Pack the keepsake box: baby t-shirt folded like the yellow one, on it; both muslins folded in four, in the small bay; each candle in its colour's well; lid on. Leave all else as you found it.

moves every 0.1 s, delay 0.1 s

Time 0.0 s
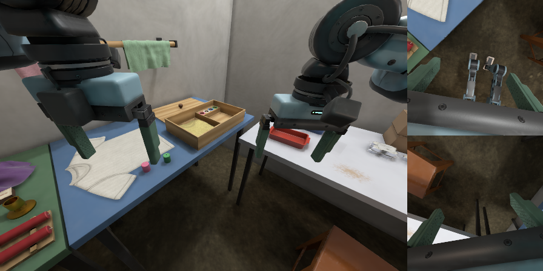C535 R543551307501600499401501510110e606511267 L462539294500600499599500489110e390508282 E506534

hold
E498510
E494534
E489563
E486581
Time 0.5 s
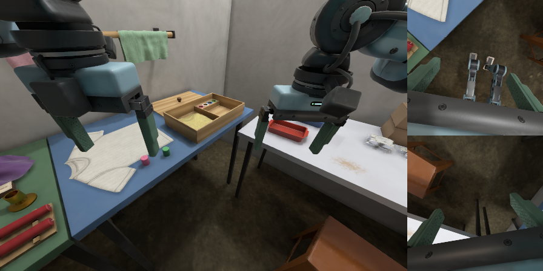C541 R541549309501600500400501508110e605509271 L461537295500600499600500491110e389505281 E505541

E486577
E491553
hold
hold
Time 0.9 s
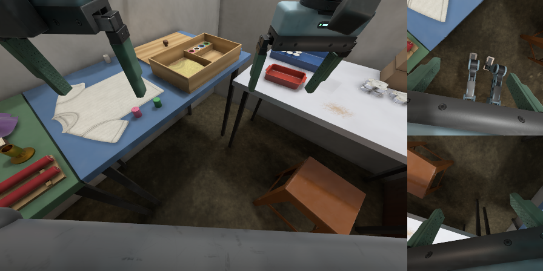C556 R538544315501600500400501504110e603504279 L458533297500600499600500496110e387501279 E502556

hold
hold
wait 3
B504498505
B510495514
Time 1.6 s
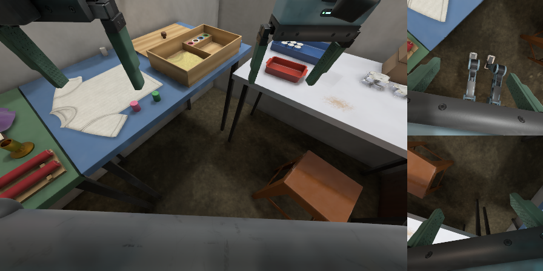C557 R537544315501600500400501503110e603504279 L458532297500600499600500496110e387501280 E502557

B517492525
B524489535
B531486545
B537484553
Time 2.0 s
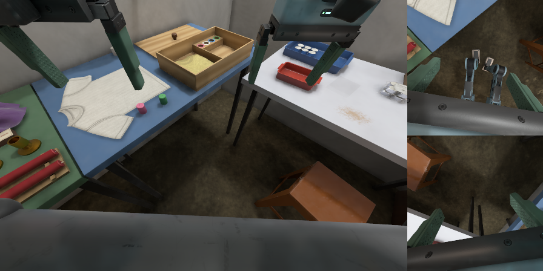C557 R537544315501600500400501503110e604504276 L458532297500600499600500496110e387501280 E502557

B543482561
B547481567
B551479572
B554478576
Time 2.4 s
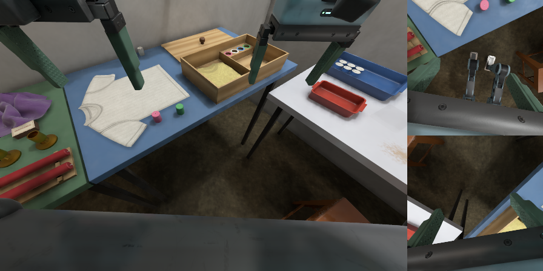C557 R537544315501600500400501503110e603504280 L458532297500600499600500496110e386501280 E502557

B556478579
B556478580
B556477580
B555477579
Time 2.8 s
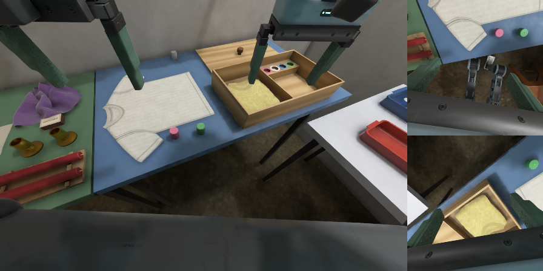C557 R537544315501600499400501503110e604504273 L458532297500600499600500496110e387501280 E502557

B553478576
B551480572
B547481566
B542483560
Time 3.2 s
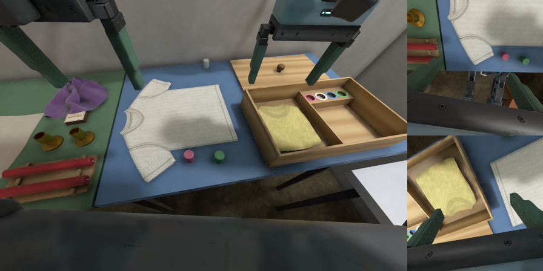C557 R537544315501600499400501503110e603504279 L458532297500600499600500496110e386501279 E502557

B536485552
B530487544
B523489534
B516492524
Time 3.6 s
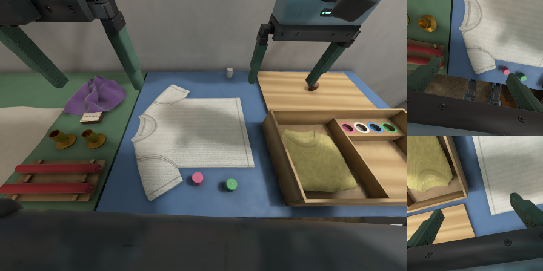C557 R537544315501600499400501503110e603504279 L458532297500600499600500496110e386501279 E502557

B509495514
hold
hold
hold
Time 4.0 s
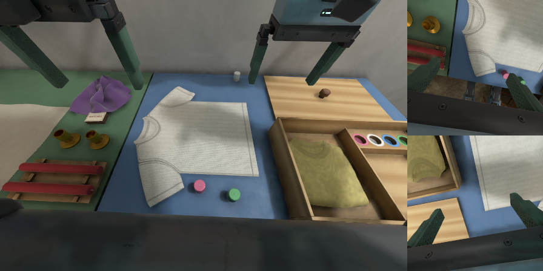C557 R537544315501600499400501503110e603504280 L458532297500600499600500496110e387501280 E502557

hold
hold
E499494
E497474
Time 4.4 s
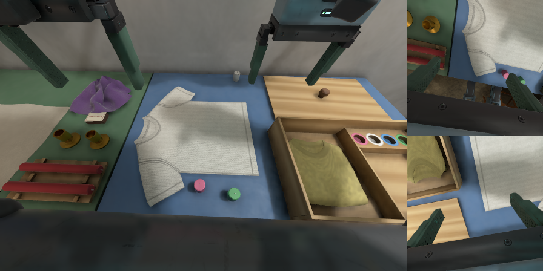C557 R537544315501600500400501503110e603504279 L458532297500600499600500496110e386501279 E502557

E494448
E492429
E492431
E495454
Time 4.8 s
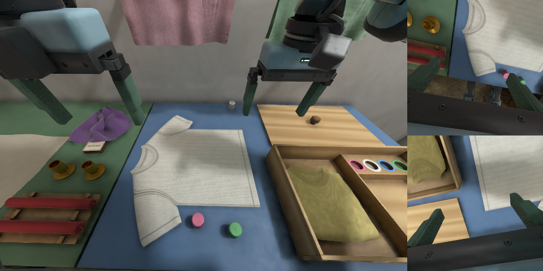C545 R535547313501600500400501501110e602507279 L457536293500600499600500498110e385504274 E501545

hold
hold
hold
hold
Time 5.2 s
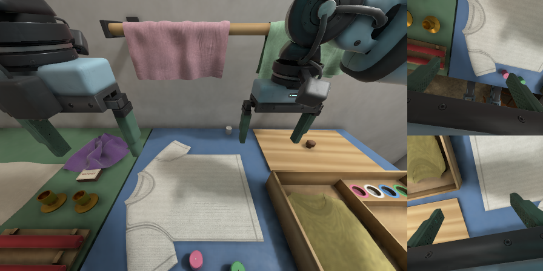C538 R534550312501600500400501499110e602510279 L456538291500600499600500500110e385506271 E500538

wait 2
R499503501500504500496 L501504504500504500497
R499506503501508501492 L502508507501508501493
R499509505501510501500 L503511510501510501500
R499509505501512501495 L503512510501511501495
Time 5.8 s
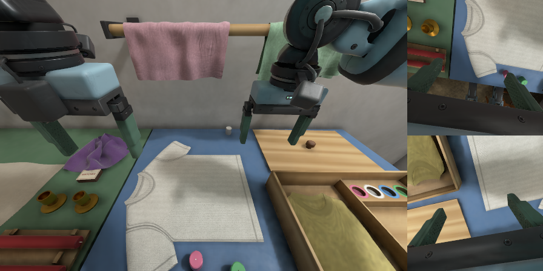C538 R534551313500600500400500507102e602510279 L457540293499600500600501492103e386508273 E500538

R498510505501513501500 L503514511501513501500
R498511505501513501494 L503514512501514501495
R498512506501514501500 L504515514501514501500
R498512506501516501494 L504516514501515501494
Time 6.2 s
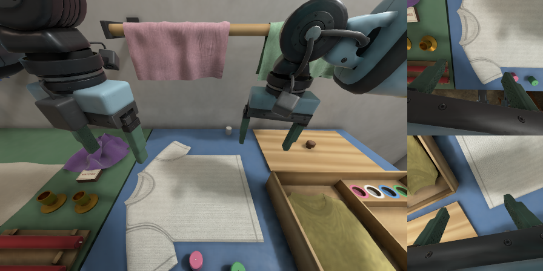C538 R533555315499600502403499523091e602511280 L458545297498600501597502475093e387511275 E500538

R498513506501516501500e499501501 L504517515501516501500
R497513506501517501493e499501501 L504518515502517501494
R497513507501518502500e500502501 L505519516502517501500
R498514507501518502493 L505519516501518501494
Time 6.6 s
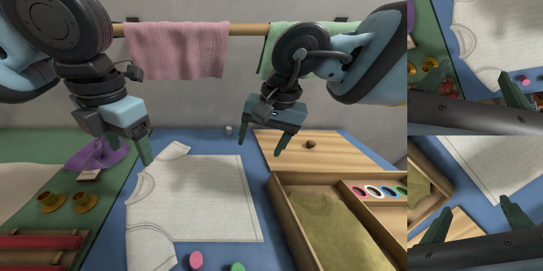C538 R532561317498600504411497546078e601512280 L459552304497600503588504453081e389516279 E500538

R498515507502518501500 L504519517501518502500
R497515507502518501493 L504519517502518502494
R497514507501518502500 L505519517502518501500e504508505
R497514508501518502493 L505520517502519501494
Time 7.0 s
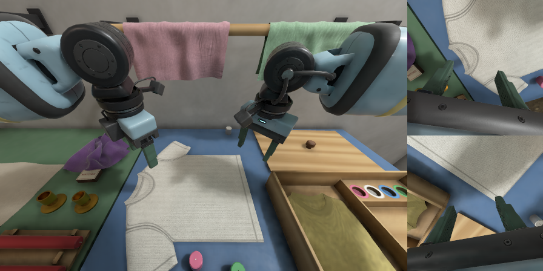C538 R531567320498600506427494568064e601514281 L461561311496600506572507431069e392521282 E500538

R498515507501519501500 L504519517502519501500
R497515507502518501494 L504519516501518501494
R497514507502517501500e496502503 L504518516501517501500
R498513507501517502494e496502503 L505518515502517501495
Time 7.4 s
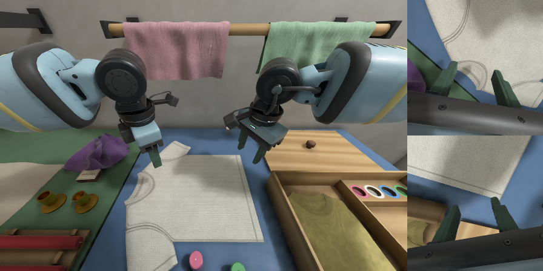C538 R530574324498600510452491587051e599516283 L464570319497600509548509413057e394527285 E500538

R498512507501517502500e496502503 L504518515502516501500
R498513506501516501495e496502503 L504517514501516501495
R498512506501515501500 L504516514501515501500
R498511506501514501495 L504514513502514501496
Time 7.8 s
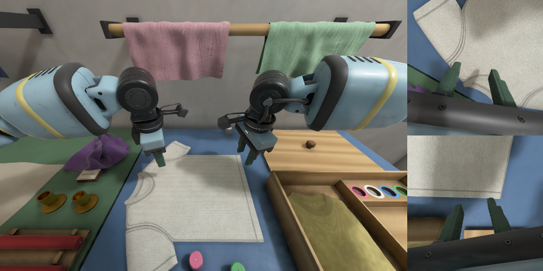C538 R529579326499599511472489595040e598517284 L465577325498599511528511405047e396530287 E500538

R499510505501513501500 L503513512501512501500
R498509504501512501497 L502512510501511501497
R498508504501510501500 L502511510501511501500
R498507503501509501500 L503510508501510501500
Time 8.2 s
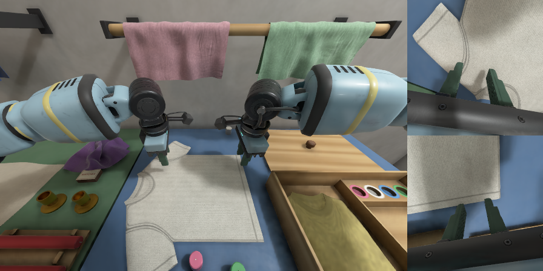C538 R528584329500599513494487599032e596519286 L467583330499599513507513401040e398534288 E500538

R500505502 L502506505
hold
hold
hold
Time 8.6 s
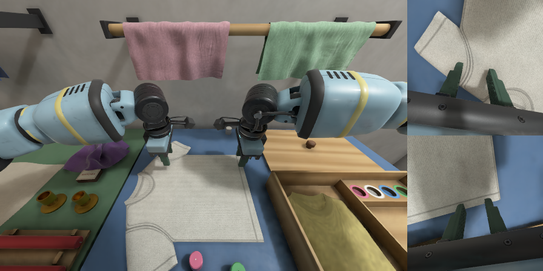C538 R528586330500599514500486599032e595519286 L467586332500599514500514401040e399535289 E500538

hold
R500500503499500500500 L500501507499500500500
R500501506498500500500 L501502514
R501503508497500500500 L501504519498500500500
R501504508497500500500 L501505521497500500500
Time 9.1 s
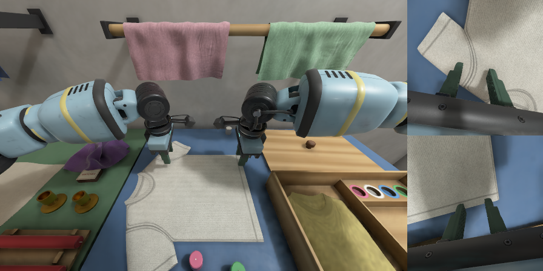C538 R528586331500599512500488599032e595520287 L468586335500599513500513401040e400536290 E500538

R501504508497500500500 L500505523497500500500e515500506
R500504509496500500500 L500505523497500500500
R500505508496500500500 L500505523497500500500
R500506507496500500500 L500506523497500500500
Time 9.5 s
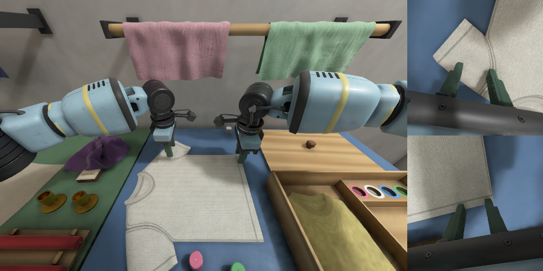C538 R528588335500600506500494600032e591523289 L468588346500600507500507400040e409537293 E500538

R501507506496500500500 L501506522496500500500
R500507505497500500500 L501506519495500500500
R500507503498500500500 L500506512496500500500
R500507501 L499506505
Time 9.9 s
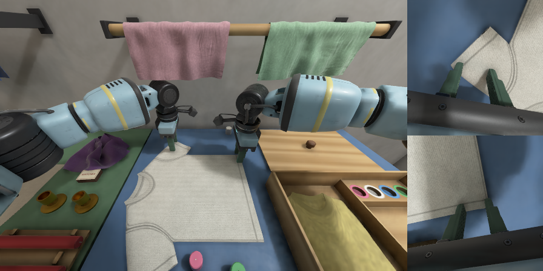C538 R528590337500600501500499600032e589525290 L468590354500600501500501400040e416538295 E500538

R500506500499500500500 L500506501
R500505500 L500505500
R500504500 L500503500
R500502500
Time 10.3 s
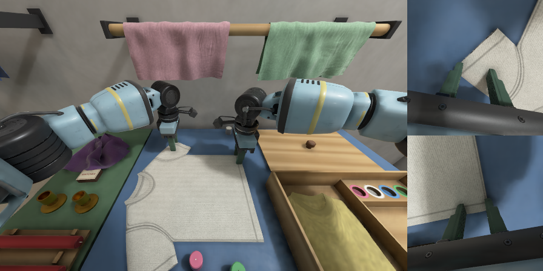C538 R528593337500600500500500600032e589526291 L468593355500600500500500400040e418540296 E500538

hold
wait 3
R500501499500500500496 L500503499500500500495
R500501498500500500490 L500502498500500500490
R500501498500500500490 L500502498
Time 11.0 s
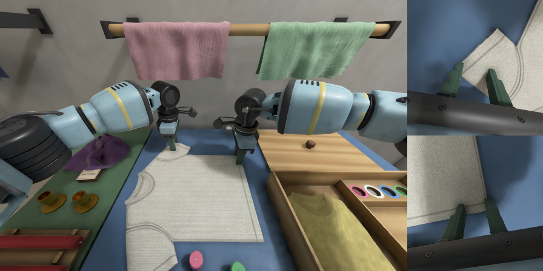C538 R528593337500600500500500600032e589526291 L468593355500600500500500400035e418540296 E500538

R500501499500500500497 L500502498499500500495
R500501499 L500502497
R500501498500500500497 L500502497500500500495
R500501498 L500502497
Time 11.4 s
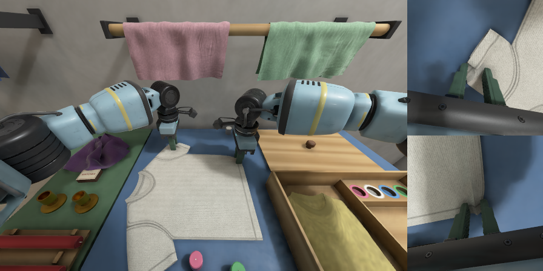C538 R528593336500600500500500600019e589526291 L468593354500600500500500400025e417540295 E500538

R500501498500500500496 L500502497500500500494
R500501498 L500502496
R500501498500500500497 L499502497500500500496
L499502497
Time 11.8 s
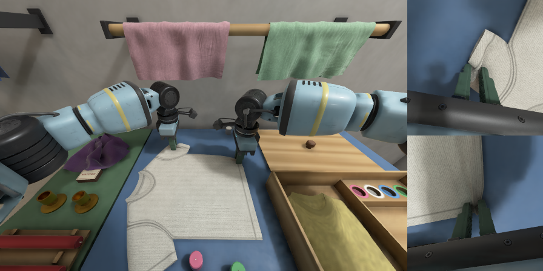C538 R528593335500600500500500600012e590526291 L468593353500600500500500400014e416540295 E500538

R500502499500501500497 L500502497499500501497
R500501498 L500502497
R500501497500500500500 L500502497500500500495
L500502497
